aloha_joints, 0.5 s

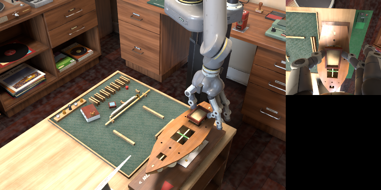R joints -63 42 1 103 -17 41 -53, 305 484 998, 5 -2 -100, -38 92 -4, 49, tips 0 -37 176, 30 95 176, 0 35 178, -30 95 176. Torso joints 927. Base. Camera 888 1158 1806, -34 -69 -64, -89 46 -2
[-1.097, 0.739, 0.025, 1.799, -0.303, 0.708, -0.927, 0.32, 0.000, -0.037, 0.176, 0.030, 0.095, 0.176, 0.000, 0.035, 0.178, -0.030, 0.095, 0.176, 0.927, 0.000, 0.000, 0.000]

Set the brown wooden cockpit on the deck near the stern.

[-1.094, 0.751, 0.027, 1.817, -0.303, 0.654, -0.920, 0.23, 0.000, -0.029, 0.174, 0.030, 0.095, 0.177, 0.000, 0.022, 0.175, -0.030, 0.095, 0.176, 0.927, 0.000, 0.000, 0.000]
